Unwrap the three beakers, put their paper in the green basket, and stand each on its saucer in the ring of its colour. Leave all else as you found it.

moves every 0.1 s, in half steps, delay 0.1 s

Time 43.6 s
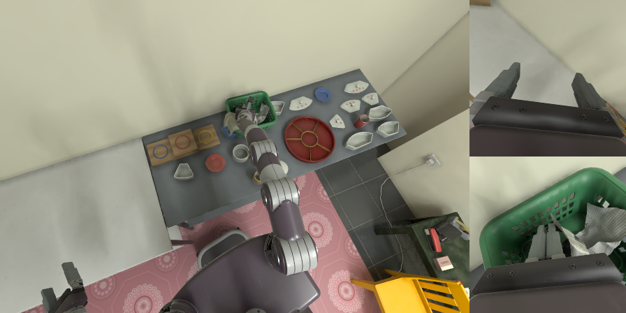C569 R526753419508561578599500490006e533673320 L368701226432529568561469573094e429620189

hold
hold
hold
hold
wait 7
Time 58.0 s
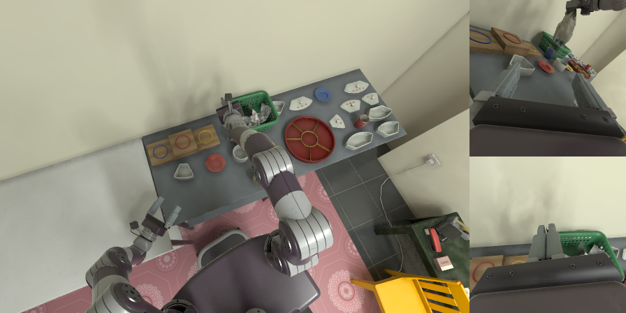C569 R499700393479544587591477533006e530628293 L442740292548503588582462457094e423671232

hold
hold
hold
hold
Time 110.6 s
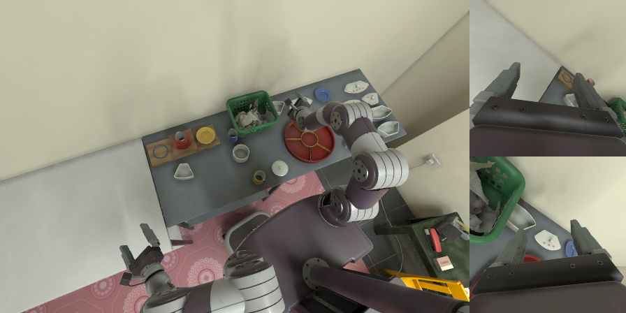C569 R588729415497555583541425551078e591634334 L422705257439527574567467567094e477623218

R599534541503504478500
R596536538501504480500
R594542538500506482500
R594548536500506482500
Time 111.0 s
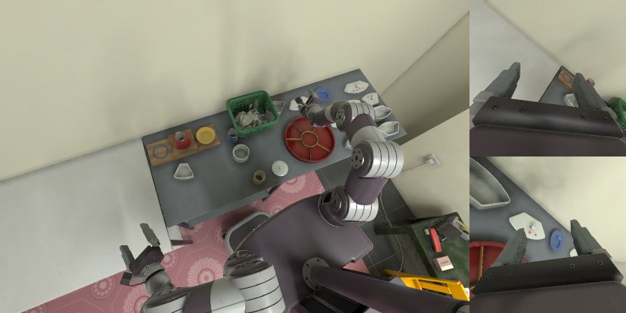C569 R606737423506555584532420550078e601645340 L422705257439527574567467567094e477623218

R593552531500504482500
R590554529500504482500
R588554528498504481500
R588556528498504481500
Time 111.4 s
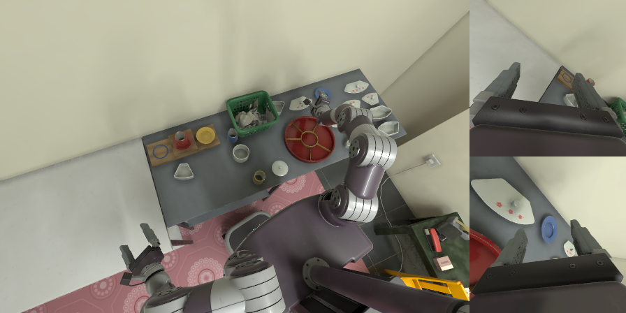C569 R625749431515554583522417550078e609660345 L422705257439527574567467567094e477623218

R583552525498504483500
R567542519497504485500
R546528513498504489500
R522510503
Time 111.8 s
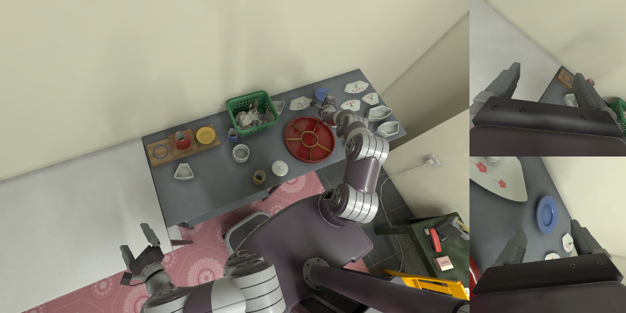C569 R640759436523554581515416552078e615674346 L422705257439527574567467567094e477623218

hold
hold
hold
hold
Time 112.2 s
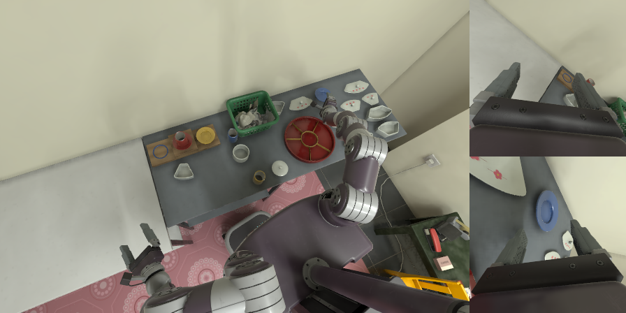C569 R640759436523554581515416551078e615675346 L422705257439527574567467567094e477623218

R503520515502498500460
R506538530502498500460
R507540534500500498460
R507532534500500498488
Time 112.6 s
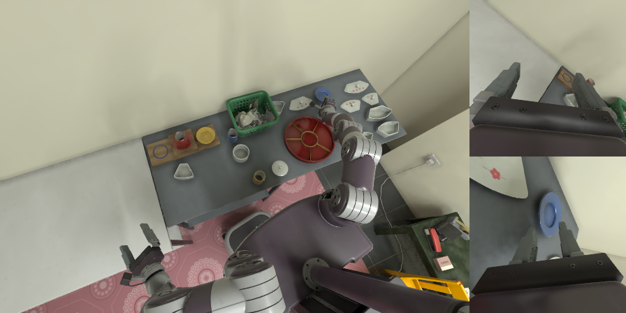C569 R642766442523553582514415551030e615687346 L422705257439527574567467567094e477623218

R506518528
R506504520502500500500
R502498511
hold
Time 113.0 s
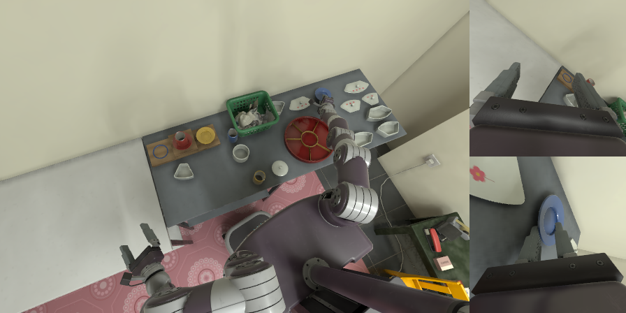C569 R643768447523553582514415551028e615696346 L422705257439527574567467567094e477623218

hold
hold
R500498498
R500498498500500500472
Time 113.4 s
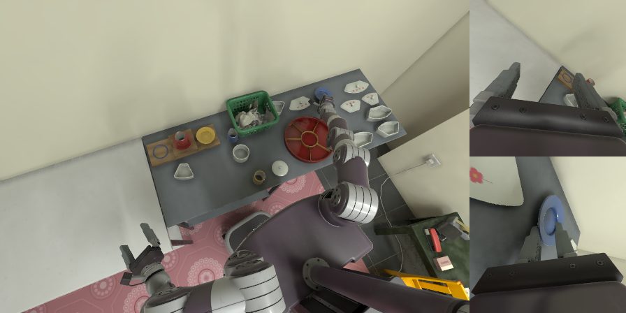C569 R643768447523553582514415551028e615696346 L422705257439527574567467567094e477623218

hold
hold
hold
R498496498
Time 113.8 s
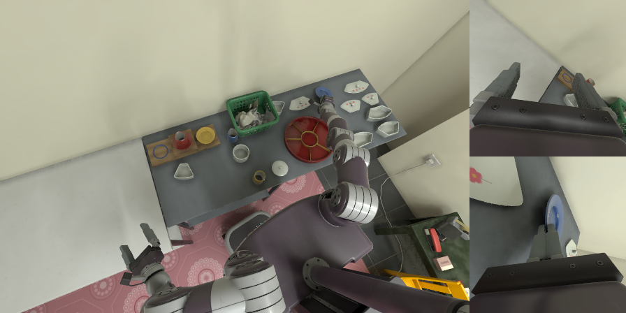C569 R643768447523552582514415551004e615696346 L422705257439527574567467567094e477623218

R489474493500498500500
R476450490500496500500
R449440480500492500500
R423444470500490500500
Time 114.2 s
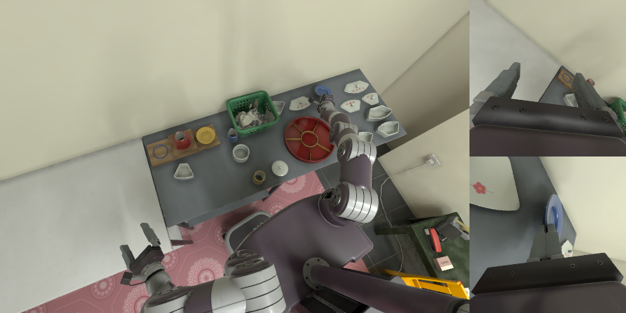C569 R637760445520552583512415551004e613682347 L422705257439527574567467567094e477623218

R409442465500488500500
R409446467500488500500
R409446467500486502500
R409446467500486502500
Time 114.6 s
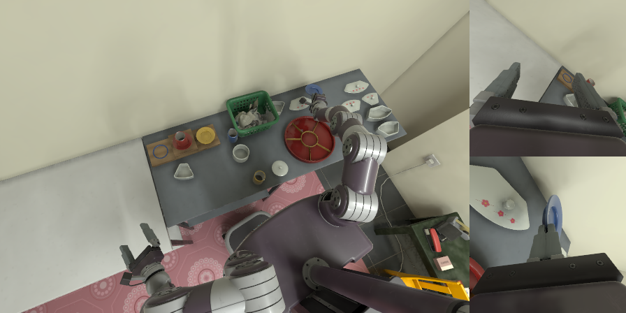C569 R617749437513553584508415552004e604663346 L422705257439527574567467567094e477623218

R411448468500488500500
R409448467500488500500
R406450464500486500500
R406454464500486500500
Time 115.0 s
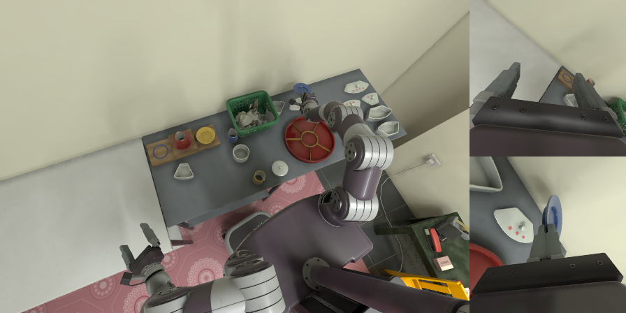C569 R597738429505553585502415553004e595650342 L422705257439527574567467567094e477623218

R406458462502486500500
R404464460502486500500
R401468459500486500500
R399472457500484502500
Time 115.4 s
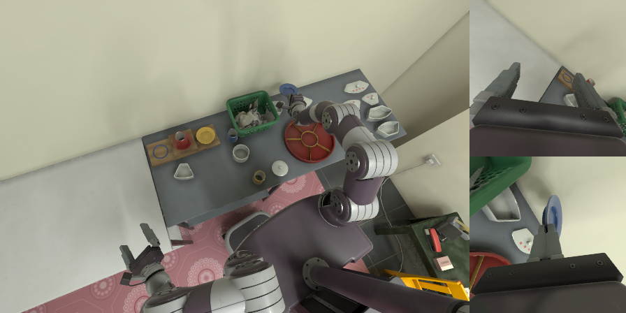C569 R576731420497553585497415553004e585641336 L422705257439527574567467567094e477623218

R401478457502484502500
R401484455500486500500
R399488455500486500500
R400490453502484502500
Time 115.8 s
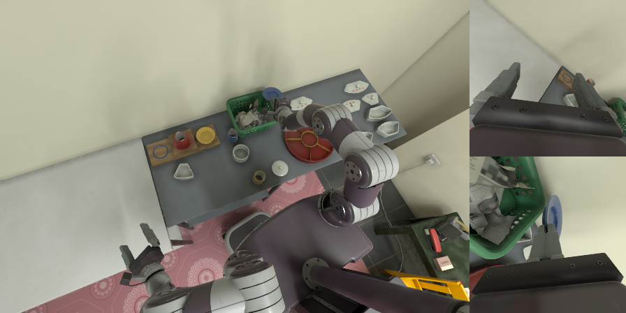C569 R554727411488553584492415552004e574636331 L422705257439527574567467567094e477623218

R400494453502484502500
R400496453500486500500
R402496453500486500500
R402498453500484502500
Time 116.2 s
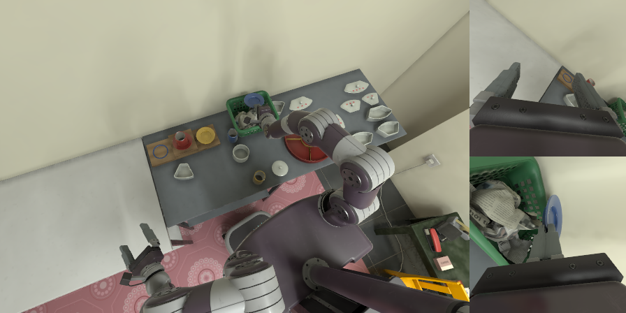C569 R532727400479553582486415551004e564636325 L421705257439527574567467567094e477623218

R400500453500484502500
R399500455500484500500
R399500455500484500500
R401500455500484502500
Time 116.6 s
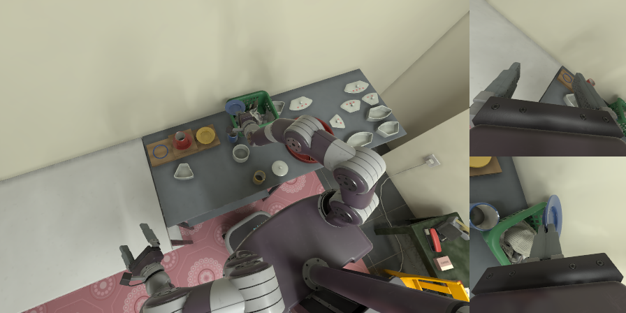C569 R510728391470553579480415549004e553637320 L421705257439527574567467567094e477623218

R402502453500486502500
R402504453500486502500
R401502455502484502500
R401502455502484500500
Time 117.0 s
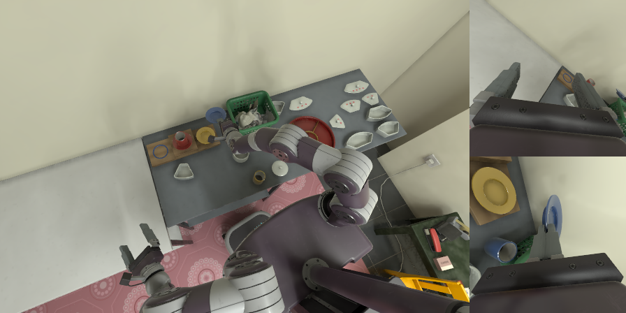C569 R488729381461553576476415547004e543642314 L421705257439527574567467567094e477623218

R403502456500484500500
R405502456500486502500
R419500461500488502500
R437500469500488502500
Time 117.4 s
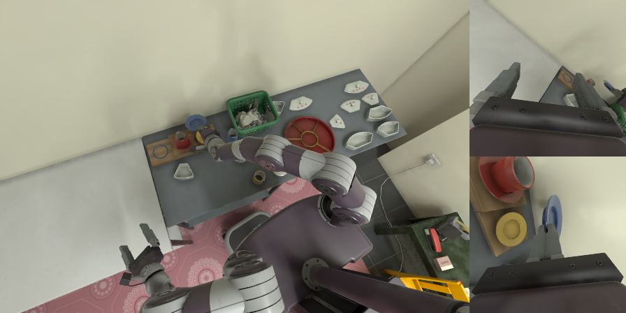C569 R467730371454553571471415545004e534647309 L421705257439527574567467567094e477623218

R465498482
hold
hold
hold
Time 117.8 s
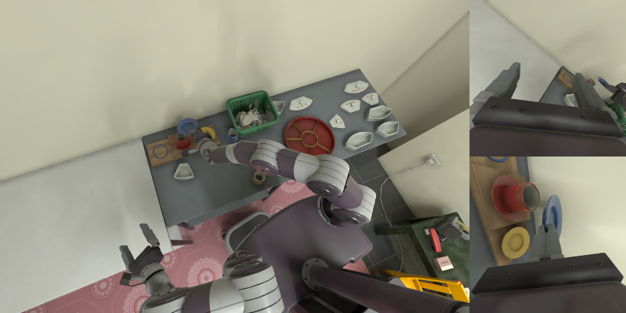C569 R462730369452553570470415544004e533648308 L421705257439527574567467567094e477623218

hold
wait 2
R504496501
hold
hold
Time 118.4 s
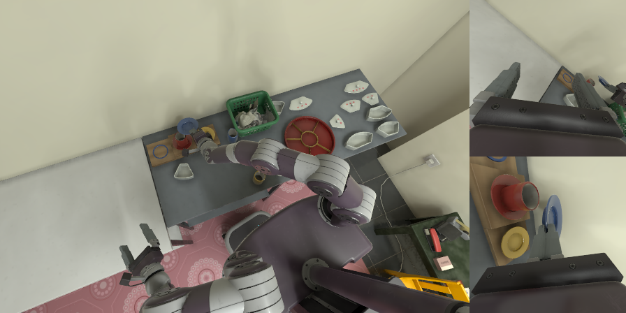C569 R462730369452553570470415544004e533648309 L421705257439527574567467567094e477623218

hold
B500503500
B501513500
B503526500
R495498495 B504538500
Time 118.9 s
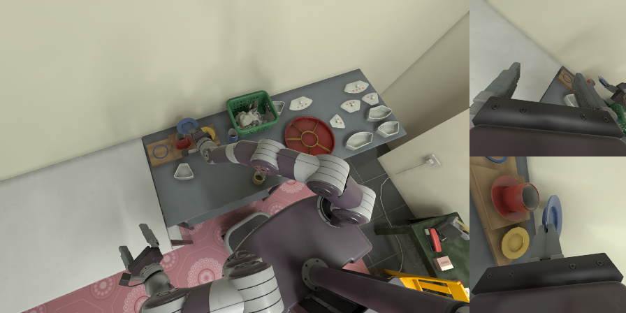C569 R460730368451553569470415544004e528648306 L419704256439527574567468567094e471623215

B504547500
B504553499
B505555499
B505551500
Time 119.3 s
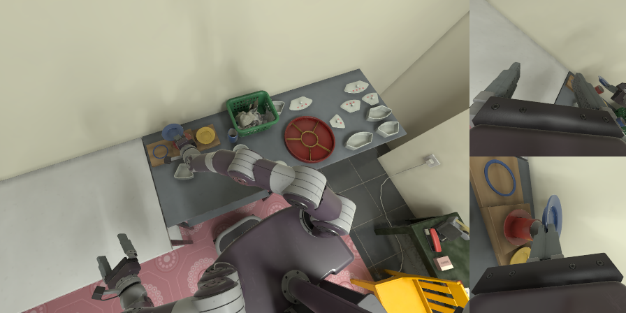C569 R440730358452553570470415544004e508648296 L399705246439527574567467567094e451623206

B504544500
B503534500
B502521500
hold
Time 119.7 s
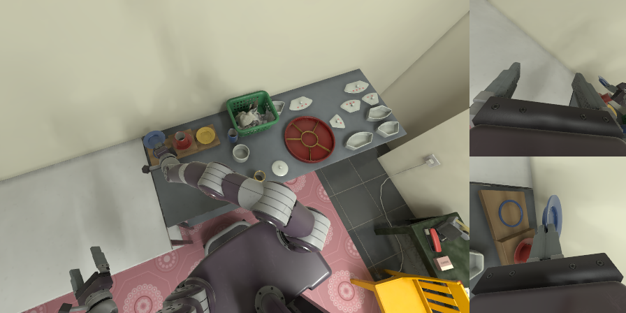C569 R423730350452553570470415544004e494648289 L382705237439527574567467567094e438623199

hold
hold
hold
hold
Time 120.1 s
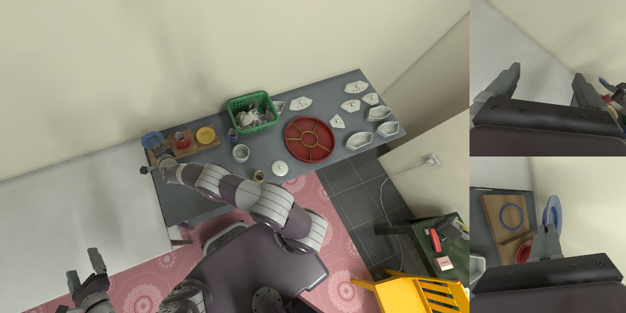C569 R424730351452553570470415544004e494648289 L383704238439527574567468567094e438623199

hold
hold
hold
hold
